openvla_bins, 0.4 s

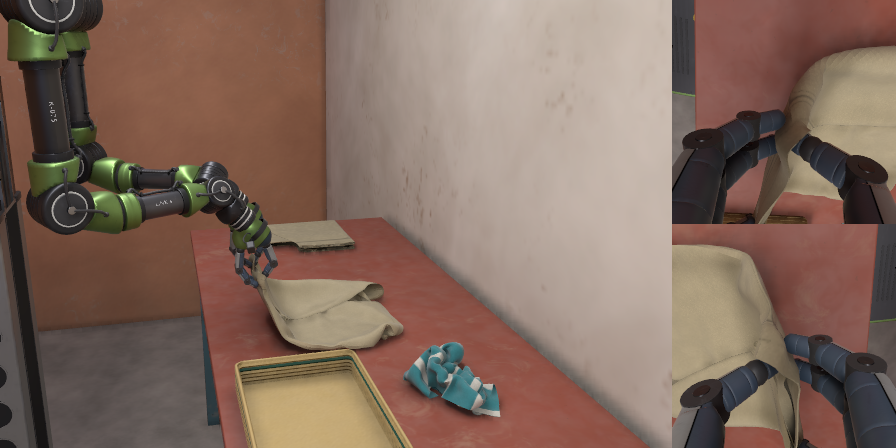R -186 133 1650, 9 93 35, -98 15 -14, 0, tips 0 -6 142, 12 8 144, -12 9 145. L -218 95 1782, 11 96 25, 92 -20 34, 0, tips 0 6 142, 12 -8 145, -12 -8 145. Base. Camera 1539, 0 -96 -28

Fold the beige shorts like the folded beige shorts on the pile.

94 161 128 130 130 123 0 128 128 128 128 128 128 128 128 128 93 160 128 129 129 124 0 128 128 128 128 128 128 128 128 128 128 128 128
